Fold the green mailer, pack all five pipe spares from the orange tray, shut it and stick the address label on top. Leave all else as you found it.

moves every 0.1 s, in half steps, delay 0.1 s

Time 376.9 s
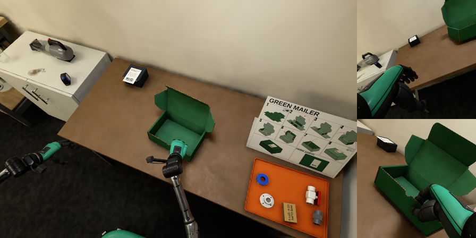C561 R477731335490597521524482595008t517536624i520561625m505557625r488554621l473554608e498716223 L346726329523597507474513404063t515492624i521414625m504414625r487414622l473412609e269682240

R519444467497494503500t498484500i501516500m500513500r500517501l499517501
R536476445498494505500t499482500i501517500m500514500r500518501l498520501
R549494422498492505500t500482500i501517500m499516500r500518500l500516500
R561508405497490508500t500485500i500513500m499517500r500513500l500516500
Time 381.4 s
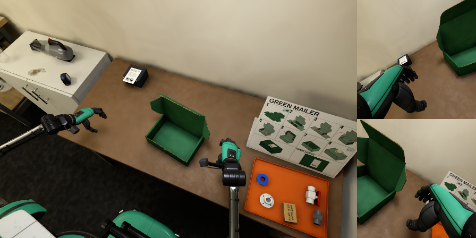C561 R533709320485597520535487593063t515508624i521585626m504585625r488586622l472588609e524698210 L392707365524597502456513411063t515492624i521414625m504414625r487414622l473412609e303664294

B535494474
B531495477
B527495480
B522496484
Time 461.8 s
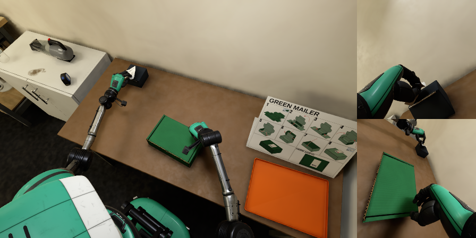C561 R504724343509600501453503588021t515529624i521565625m504565625r488565622l472567610e530692243 L405729449532557576478582447000t516455622i524445624m506446624r490457556l478458551e368718319

L498498499
L498498499
hold
hold
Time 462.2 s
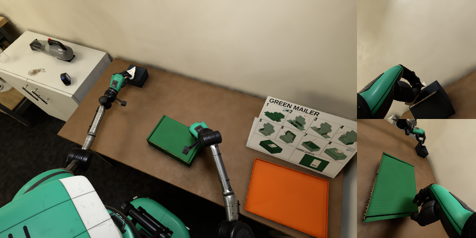C561 R504724343509600501453503588021t515529624i521565625m504565625r488565622l472567610e530692243 L405729449532557576478582447000t516455622i524445624m506446624r490457556l478458551e367718319

Li499504499
L500478500
L500442500t501495499
L500414500t501494498e389420532
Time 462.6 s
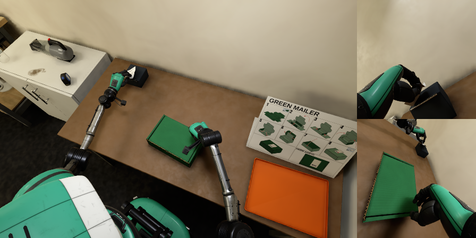C561 R504724343508600501453503588021t515529624i521565625m504565625r488565622l472567610e530692243 L405720449532557576478582448000t516455622i523445624m506446624r490457556l478458551e360715320

L503420487t501492497i499505498m499503499e386396532
L508436472t501491496i499506497e405398522
L521458447m500504498e425422505
L538478424t501490496i498507497
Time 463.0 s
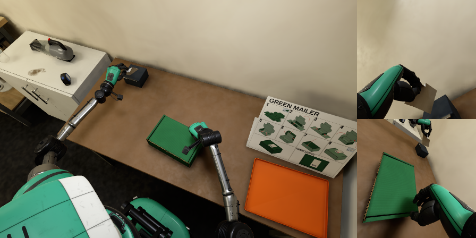C561 R504724343509600501453503588021t515529624i521565625m504565625r488565622l472567610e530692243 L409708441531557576478582447000t516454622i524445624m506447624r490457556l478458551e340695324

L549492402i498507498
L556494390
L560498383503502497500
L561498381504506495500m499503499
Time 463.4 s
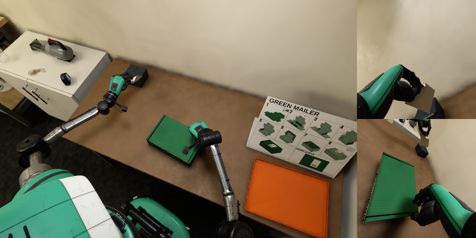C561 R504724343509600501453503588021t515529624i521565625m504565625r488565622l472567610e530692243 L419707421532556576479583448000t516454622i523446625m506447624r490457556l478458551e331689321

L561496381504506495500
L560496383505506494500
L560496383505508494500
L563494383505508494500
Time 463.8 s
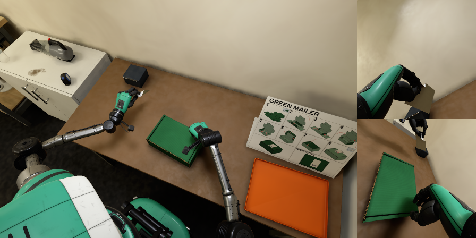C561 R504724343509600501453503588021t515529624i521565625m504565625r488565622l472567610e530692243 L432707395538553576480585451000t516454622i523446625m506447624r490457556l478458551e329690318

L563494383505506494500
L561494384507506495500
L564496387507506495500
L572500393505506494500
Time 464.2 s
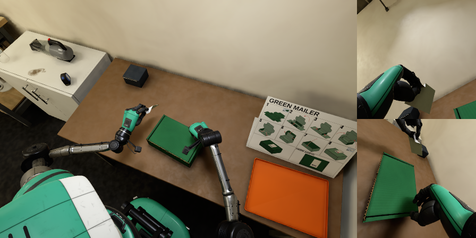C561 R504724343509600501453503588021t515529624i521565625m504565625r488565622l472567610e530692243 L445707371542549576481587455000t516454622i523446625m506447624r490457556l478458551e334702315

L588506409505506494500
L602512426505506494500
L613516438505508494500
L616520444505508494500
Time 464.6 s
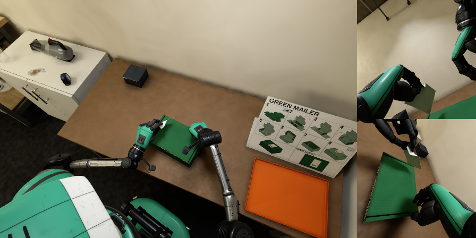C561 R504724343509600501453503588021t515529624i521565625m504565625r488565622l472567610e530692243 L466709354547544576483589459000t516454622i523446625m506447624r490457556l478458551e354721310

L583514460504506495500t502490496i499508497
L535504483
L504500498
hold
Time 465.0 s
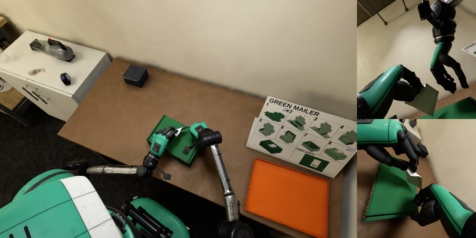C561 R504724343509600501453503588021t515529624i521565625m504565625r488565622l472567610e530692243 L477711349550542576484590461000t516454622i524446625m506447624r490457556l478458551e364726307

hold
L500500500
hold
L499502502
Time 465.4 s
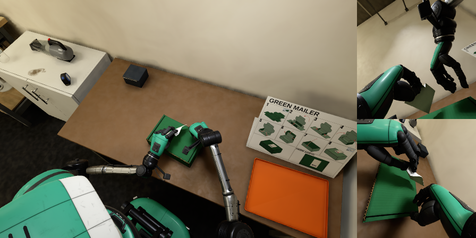C561 R504724343509600501453503588021t515529624i521565625m504565625r488565622l472567610e530692243 L477711349550542576483590461000t516454622i524446625m506447624r490457556l478458551e364725307

hold
hold
hold
Lt501492497m500502500
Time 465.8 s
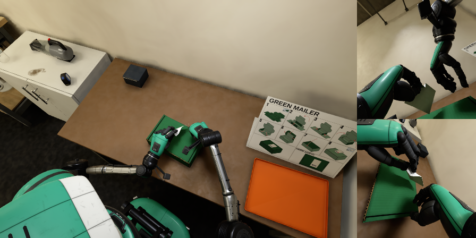C561 R504724343509600501453503588021t515529624i521565625m504565625r488565622l472567610e530692243 L477712349550542576483590461000t516454622i524446625m506447624r490457556l478458551e364725308

L500498500t501495498i498506497m501500500
Lt500497499i498505498m501499501
Lt500498500i499504499
Lt500499500i499503499
